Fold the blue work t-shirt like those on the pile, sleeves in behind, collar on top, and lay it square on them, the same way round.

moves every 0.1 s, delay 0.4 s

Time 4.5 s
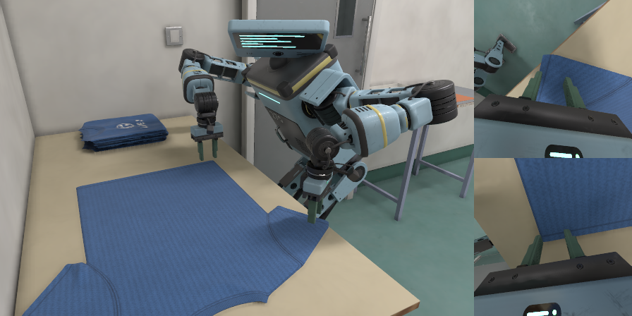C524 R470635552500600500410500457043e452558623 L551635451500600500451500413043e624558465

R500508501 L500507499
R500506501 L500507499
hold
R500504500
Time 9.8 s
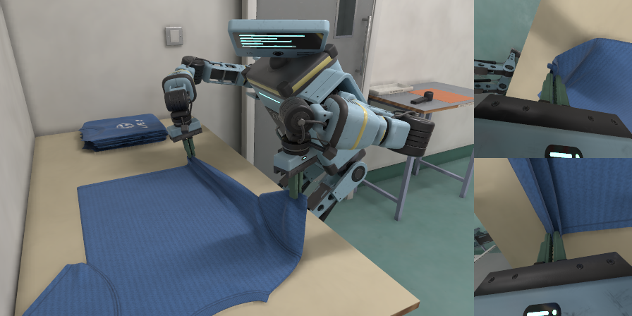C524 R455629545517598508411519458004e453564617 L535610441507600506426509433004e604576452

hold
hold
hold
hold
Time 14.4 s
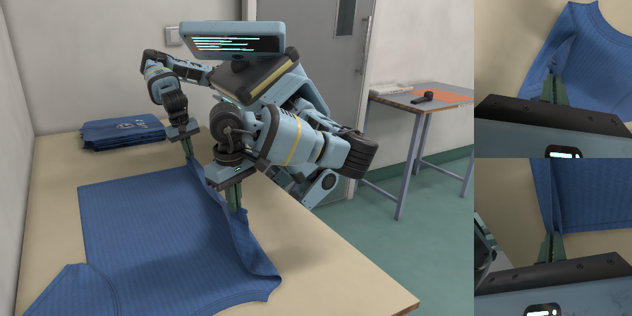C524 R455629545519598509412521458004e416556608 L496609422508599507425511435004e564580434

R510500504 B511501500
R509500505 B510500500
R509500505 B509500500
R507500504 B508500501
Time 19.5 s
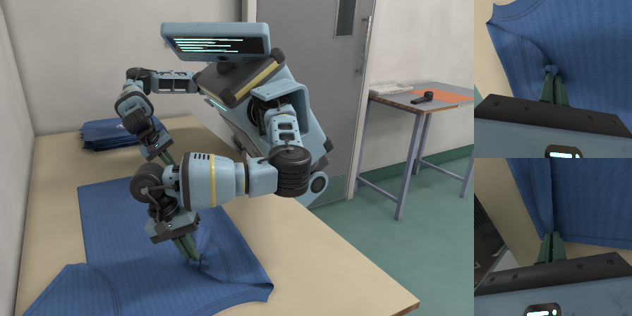C524 R440637538546586521422551463004e401572600 L473636411540591496409541507004e526586425

hold
R500500500500500500514 L500500500499500500514
hold
L500500500500500500500
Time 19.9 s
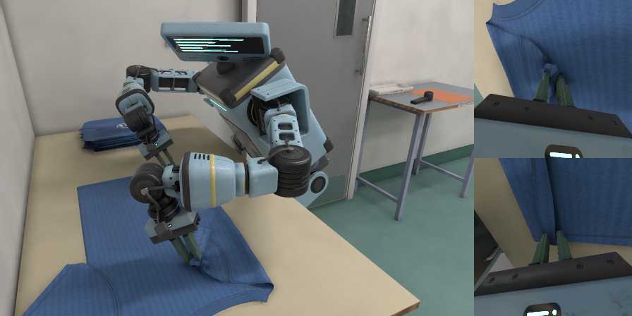C524 R437637537539590519419544461016e401570600 L473636411540591497409540508016e526586425

hold
R501500500500500500514 L500500500500500500514
hold
hold
hold
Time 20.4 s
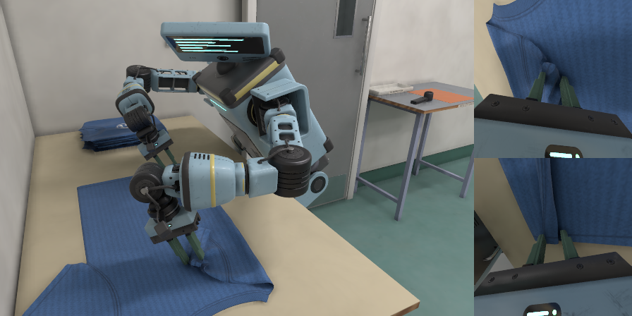C524 R437637537539590519419544461030e401570600 L473636411540591496409541507030e526586425

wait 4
R500501500498500504500 L499501500501500504500
R500502500496500508500 L499502500501500508500
R500502500495500510500 L500502499501500510500
R500503500495500511500e502484502 L499502499501500511500
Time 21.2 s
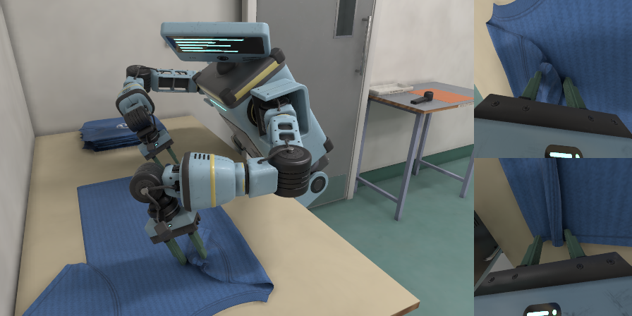C524 R438637537539590519419544461044e401570600 L473636411540591496409541507044e526586425

R499503500494500512500 L497502500501500512500
R499502499494500512500 L496502500501500513500
R499502499494500512500 L495502499501500513500
R499501499494500511500 L494501498501500512500
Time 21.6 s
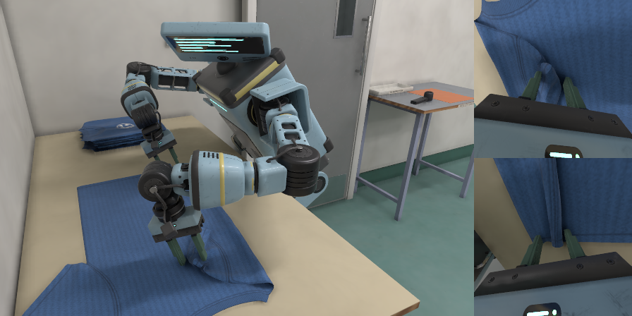C524 R438638537528595513414531459044e401567601 L472637411529596498405529508044e531585425

R498501498496500508500 L493501498501500508500
R495500497 L492501498
R491500496499500501500 L489501498500500502500
R488501494499500501500 L486501497
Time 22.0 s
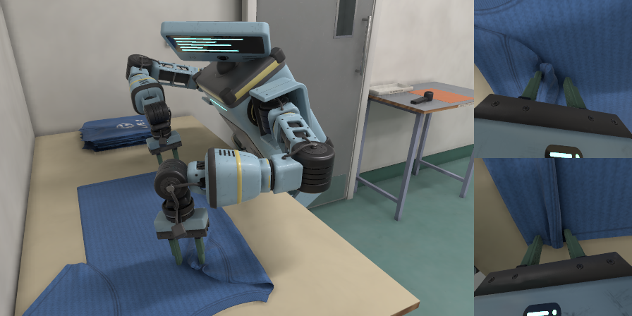C524 R437638536510599505410511457044e403560601 L470637410511599499401511508044e539584425

R486501493499500502500 L484501497500500501500
R484500492 L482500496500500502500
R482500491500500501500 L481500495500500502500
R481500490499500502500 L480500495500500502500
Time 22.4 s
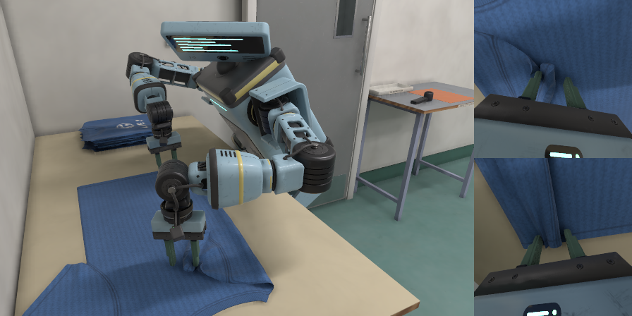C524 R435638535505600502410505457044e403558601 L467638410505600499400505508044e540584425

R481500490e501500497 L480500495500500502500
R481500491499501502500e501500497 L480500494
R482497491498503501500 L481497493497500501500
R483493491497505500500 L482493493494500502500
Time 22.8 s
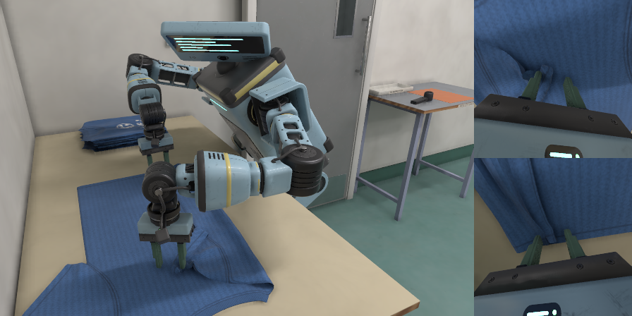C524 R428639532503600501410503457044e403560600 L459638408503600500400503508044e533585425

R483486491496507499500 L483485492493500502500
R483480490496509499500 L483479491492500501500
R482478490496510499500 L482478491491500501500e484491501
R482479490495510499500 L481479492491501501500
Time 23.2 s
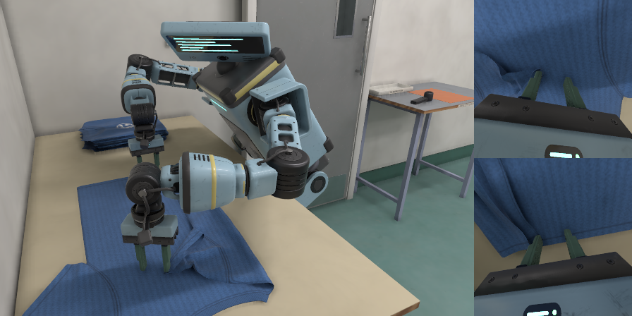C524 R419638527501600499408500460044e403560600 L450637405500600497400501508044e525587425

R481480490494511499500 L481480491491501501500
R481482490494511499500 L481481491492500500500
R481482489495511499500 L481481491492500500500
R481482489495510499500 L481482491492501501500
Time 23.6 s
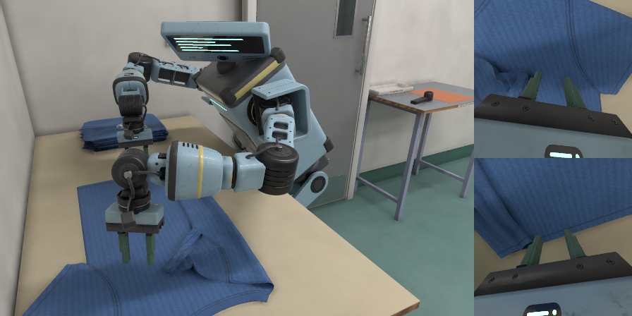C524 R411629523502600492404500473044e403558602 L442628401498599485400500508044e518585426

R481483490495510500500e502493500 L481483491493501501500
R482484490495509500500 L482484492494500501500
R483484490496508500500 L483484492494500501500
R484486492496507500500 L486486493494501500500
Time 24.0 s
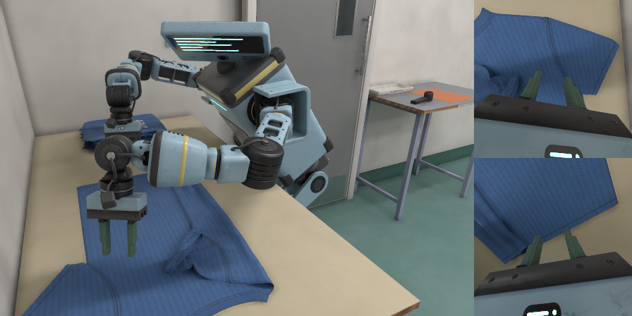C524 R403621519501599484401500489044e403557604 L434620397498596473400500509044e510582427

R491492495498504500500 L491492496
hold
R500500499500500500500
R500500500
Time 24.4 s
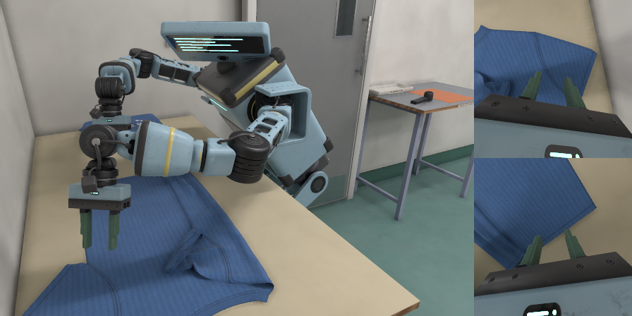C524 R395614514499597477400500502044e403555604 L426613394496593465400500510044e502579429

L500500500
R497501499499501500500 L496501498499502501500
R494503498 L493502496498505502500
R492504497498502500500 L490503494497507502500
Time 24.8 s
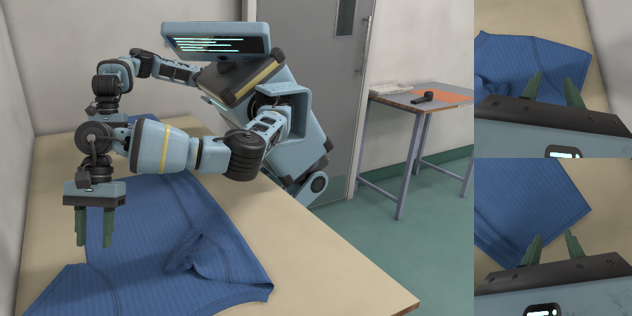C524 R393613514499597476400500505044e404554603 L425612393497593463401500510044e500578430

R491505496498502500497 L488504493496509501497
R489506496497502500500 L487506493496510501500
R489507495497503501500 L486507492496511502497
R488508495497503501500 L485507492496513503500
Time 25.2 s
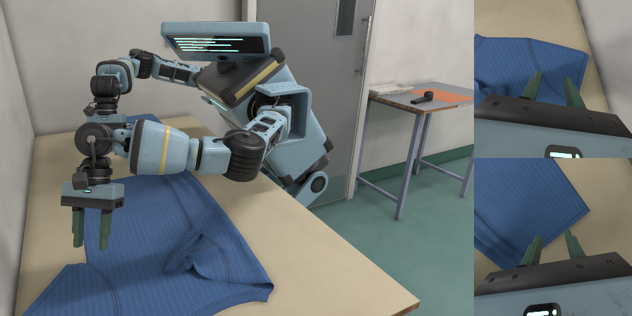C524 R392613513498597475400500506044e403555603 L423612392493592461401499515044e500578430

R489509494497503500500 L484508492495514503500
R488510495496503500500 L484510491494514503500
R488510494496503501496 L484511492494514503497e502504499
R488512495496504501500 L484511492495515503500e503504500
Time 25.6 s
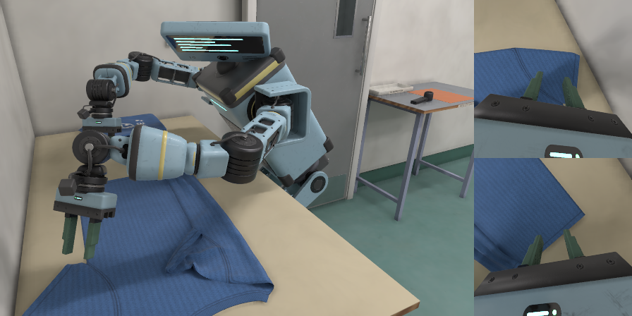C524 R387616511497596471400500510041e403558603 L417615389484589458405498531040e499580430

R489512495496504501497 L485512492495515503500e502506500
R489512495496503501500 L485513492494515504500
R490514496497503500500 L486514493494515503497
R491512496497503500500 L487513494495514503500
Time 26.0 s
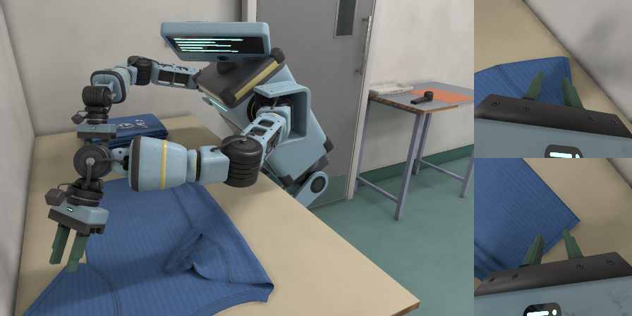C524 R382621509495594466401500514037e402562602 L410619385471585455414498551037e499582430

R492512496496503500500 L489513495496513503500
R493512497 L490513495497508502500
R494511498499501501500 L491512495498504501500
R495511498 L491512497
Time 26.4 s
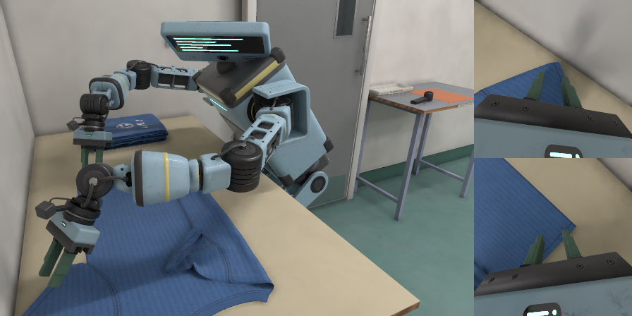C524 R377626507492592461402500520035e401566602 L403625382457579457428499569034e499585430

R496510497 L494512497
R497509498 L495510498
R498507499 L496507498
R499503499 L498504499
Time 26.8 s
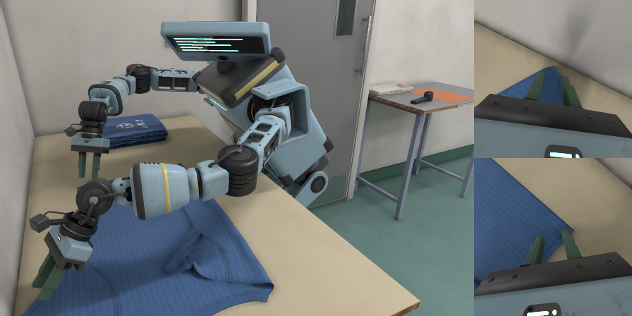C524 R374631506491591459402500522035e401569602 L399630379451577459436500577034e498589431

hold
R500500500
hold
hold
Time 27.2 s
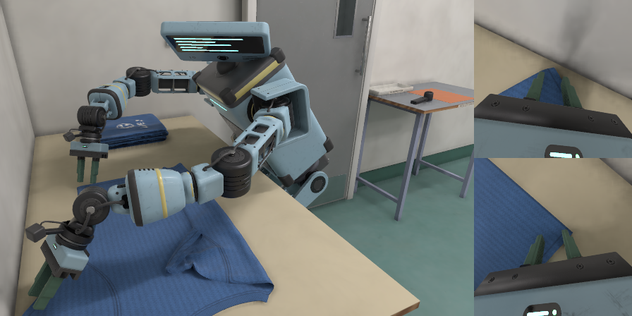C524 R373635505490591459402500522035e401572600 L397634378451577459436500577034e494590433

R500503500 L500503500
R500506500 L500506499
R500508499 L500508499
R500509499 L500508499
R500509499 L500508499
R500508500 L500506499
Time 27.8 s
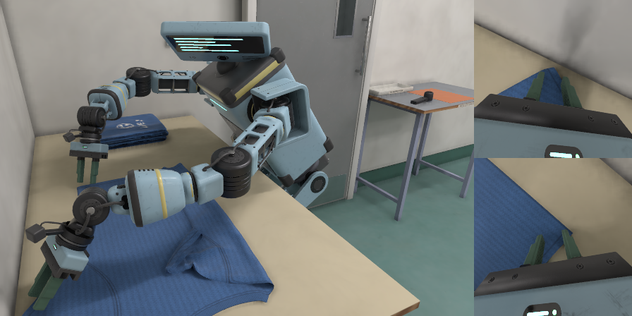C524 R373635505490591459402500522035e401572600 L397635378451576458436500577034e494591433

L501505499
R499502500500500500497
hold
R500502500500500499496
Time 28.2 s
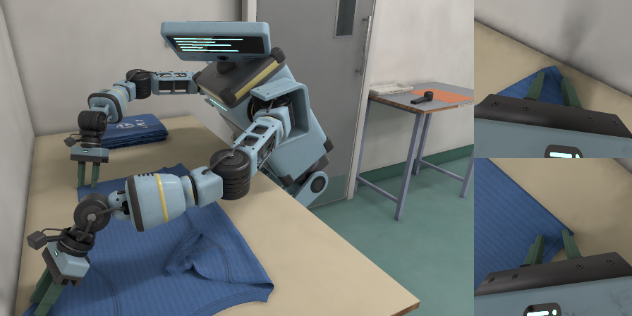C524 R373639505491591459402500522035e401575599 L397638378451576458436500577034e493592434

hold
R499502500501500500503
hold
hold
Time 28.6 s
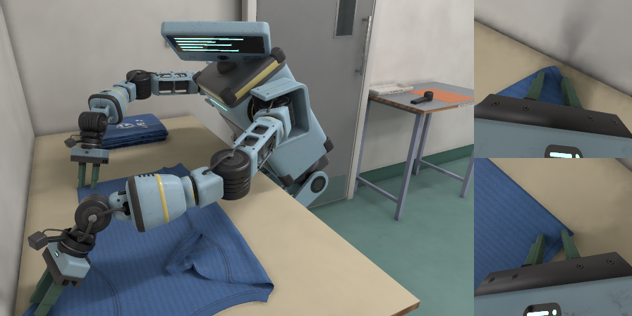C524 R373640505490590458402500522033e401575599 L397638378450576458436500577034e493593434

hold
hold
hold
hold
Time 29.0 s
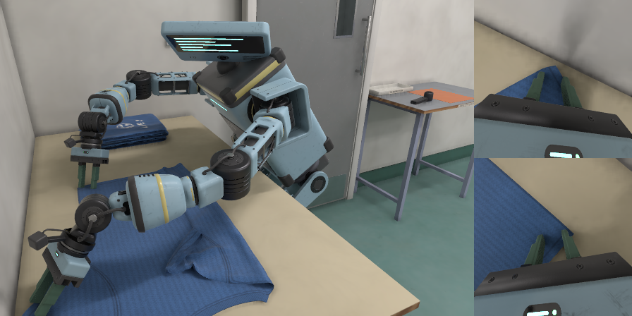C524 R373640505491591459402500522034e401575599 L397638378450576458436500577034e493593434

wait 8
L500504499
R500502500500500500494 L500503499500500499494
hold
R501502500500500500491 L500503499500499499491
R502502499
R502502499501500500497 L501503499500500500497
R503502499
R503502500500500499497e500497499 L501503499501500499496
R503502500
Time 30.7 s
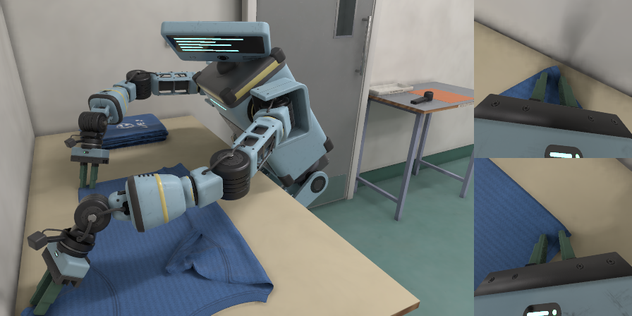C524 R373640504490590458402500522023e401575599 L397638378451576458435500576024e493592434

R503502500500500500495 L500503500500500499496
R503502499
R503502499501500499494 L501503499500500500493
R504502499501500499494 L501503499500500500493
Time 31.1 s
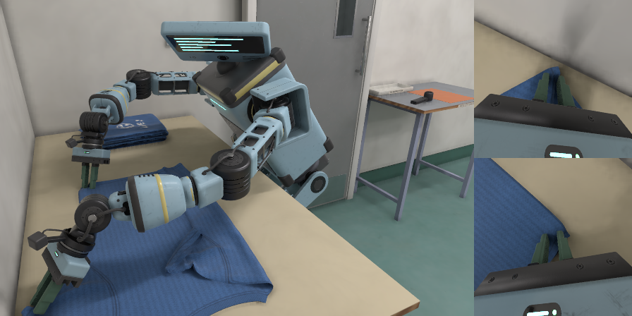C524 R374640504490590459402500522017e401574599 L397638378450576458435500576017e493592434

R504502499500500500495
hold
hold
hold
